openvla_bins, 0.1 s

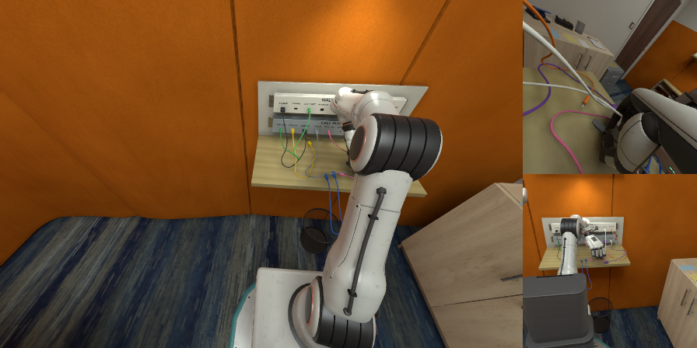R 403 -5 727, 8 71 70, 48 59 -65, 4, tips 24 48 155, 26 85 157, 8 62 106, -14 57 94, -30 55 84. Base. Camera 1418, 0 -67 -74

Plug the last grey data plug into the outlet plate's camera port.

127 130 130 128 128 128 6 128 128 128 128 128 128 128 128 128 128 128 128 128 128 128 128 128 128
